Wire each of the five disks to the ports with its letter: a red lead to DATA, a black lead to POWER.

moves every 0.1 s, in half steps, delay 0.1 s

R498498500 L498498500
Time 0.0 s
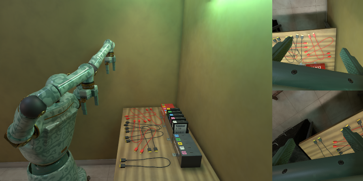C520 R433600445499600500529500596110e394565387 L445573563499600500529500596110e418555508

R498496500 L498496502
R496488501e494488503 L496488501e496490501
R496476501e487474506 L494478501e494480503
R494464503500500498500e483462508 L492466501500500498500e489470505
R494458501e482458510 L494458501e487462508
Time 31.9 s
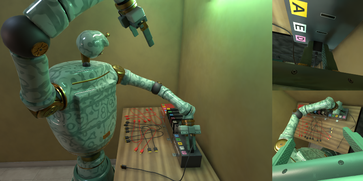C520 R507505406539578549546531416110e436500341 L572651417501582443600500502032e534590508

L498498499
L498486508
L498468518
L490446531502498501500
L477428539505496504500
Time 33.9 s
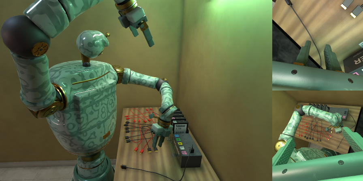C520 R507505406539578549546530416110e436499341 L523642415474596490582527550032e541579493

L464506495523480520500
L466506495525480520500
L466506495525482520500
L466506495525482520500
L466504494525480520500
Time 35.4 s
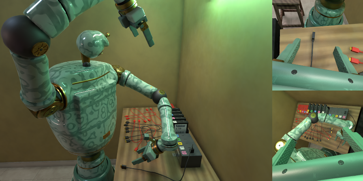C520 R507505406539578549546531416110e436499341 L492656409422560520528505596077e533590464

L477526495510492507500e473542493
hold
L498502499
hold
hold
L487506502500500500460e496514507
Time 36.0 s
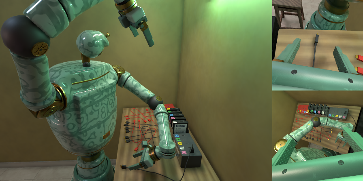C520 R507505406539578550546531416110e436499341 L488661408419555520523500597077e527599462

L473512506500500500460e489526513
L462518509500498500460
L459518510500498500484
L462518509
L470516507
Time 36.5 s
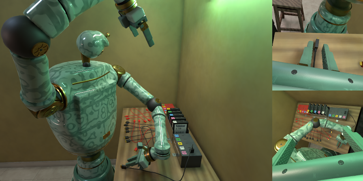C520 R507505406539578550546531416110e436500341 L481664410418554519522500597022e525604465

L480522504
L491528503
L496526501
L500522500
L500516500
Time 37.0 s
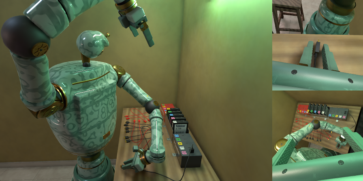C520 R507505406539578550546531416110e436500341 L477670411418554519522500597022e522607465

L500512500
hold
hold
L500502500500500500478
hold
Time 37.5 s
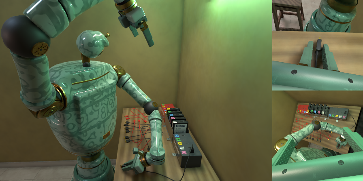C520 R507505406539578549546530416110e436500341 L477673411418554519522500597022e520608464

hold
hold
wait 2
L501478503500500494500
L505452506499498489500
L522428515498498480500
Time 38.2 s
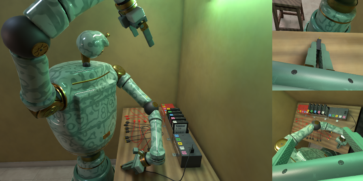C520 R507505406539578550546531416110e436500341 L477673410418554519522500597008e521608465

L544422533498496474500
L563424545498496468500
L573432555496496465500
L579438556496496465500
L581438557497496463500
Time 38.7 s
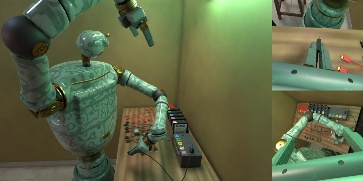C520 R507505406539578550546531416110e436500341 L489653419435574514519498598008e536591480

L581438557499496464500
L580438559499496464500
L582438559497496463500
L582438559497496463500e499442575
L586442561497496461500
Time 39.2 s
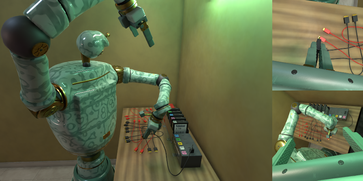C520 R507505406539578550546531416110e436500341 L508639432459591509514496599008e542572499

L589450564497494461500
L592462569497494461500
L592474575497496461500
L593480578497496461500
L595482576497494461500
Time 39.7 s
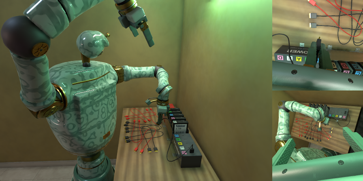C520 R507505406539578550546531416110e436500341 L533626451494600504507496600008e537562521

L595480576498494460500
L594480576498496460500
L594480576498496460500
L594482576497494461500
L592502567497494461500
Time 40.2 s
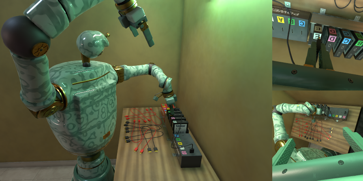C520 R507505406539578550546531416110e436500341 L555622468525597502503497600008e525561540

L588524553497496463500
L568538532498498472500
L544542512499498483500
L520528502
L506512500499500497500
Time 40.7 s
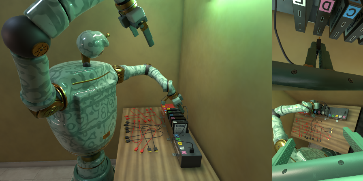C520 R507505406539578549546531416110e436500341 L576626482552586501498500600008e519564545

hold
hold
L495508496
L494516494
L495518496
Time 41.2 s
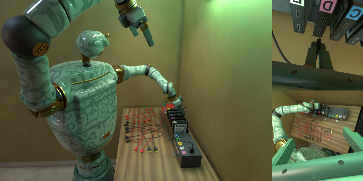C520 R507505406539578549546531416110e436500341 L578629482554584501498500600008e520564545

L498516499
L498516499
L498516499
L498518499
L498524499
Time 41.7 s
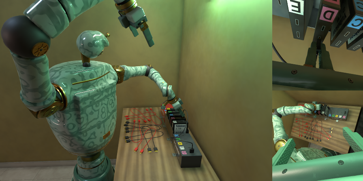C520 R507505406539578549546531416110e436500341 L577633481554584501498500600008e520566544

L500530500
L500532500
L500526500
hold
hold
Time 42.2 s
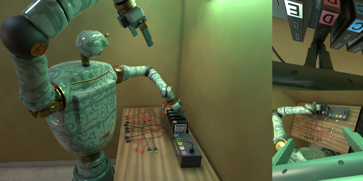C520 R506505406539578550546530416110e437500341 L577635481555583501498500600008e521566544

L500524500
L500514500
L500502500
L500498500
L500498500499502502500
hold
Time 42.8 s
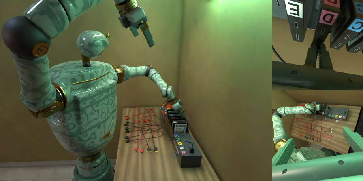C520 R507505406539578549546531416110e437500341 L577635481554584501498500600008e520566544

L500498500500500500500
L500498500500500500511
hold
hold
L498500499
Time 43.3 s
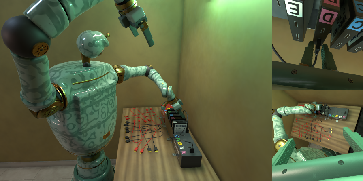C520 R507505406539578549546531416110e436500341 L577634481554584500499500600019e520566544

L496496499
L485478500
L475454500
L458428501
L449414503501500503500
L448422519507504511500
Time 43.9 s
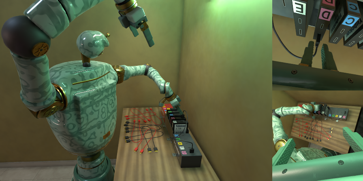C520 R507505406539578550546531416110e436500341 L573628481554584500499500600019e517564547

L453442537513508519500
L470472547519510527500
L487496548521510532500
L502506540521510534500
L509506532521508534500
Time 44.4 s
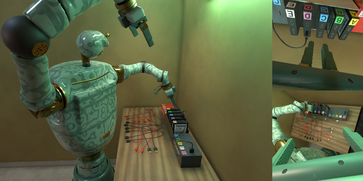C520 R507505406539578550546531416110e436500341 L563613489542591506505491599019e512560552

L510506528521508534500
L511510526521508534500e534498471
L512514523521508532500e539494464
L511516518521510532500e540498460
L509520519519510533500
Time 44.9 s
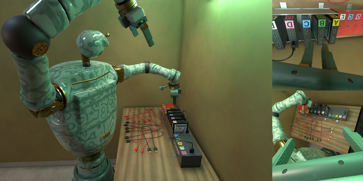C520 R507505406539578549546530416110e436499341 L565616497514597521518476595019e520560545

L506522521519510533500
L502522528517512533500
L496522532517514533500
L487522540515516532500
L481524546513518531500
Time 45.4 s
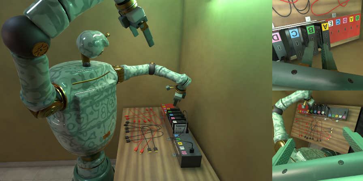C520 R507505406539578549546531416110e436500341 L566622504486591539538469587019e527561537

L471526558511520531500
L461528570510524528500
L449528582508526528500
L441528588507526525500
L438528591505528523500
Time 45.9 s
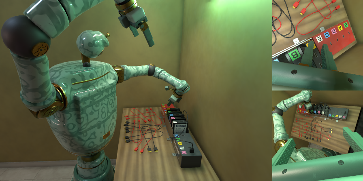C520 R507505406539578550546531416110e436500341 L558629520471581552562475574019e524564540

L436528591507528519540
L436526591507528519540
L436526591509528519540
L438528591509530518519
L438534590511530518500
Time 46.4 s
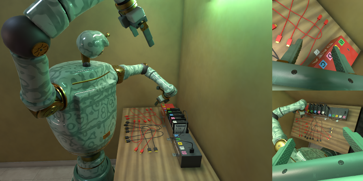C520 R507505406539578550546531416110e436500341 L542636544472572564583485554067e510563553

L446548584511526518500
L454564578511524518500
L461574571512522516500
L465576564512518514500
L473564552511514512500
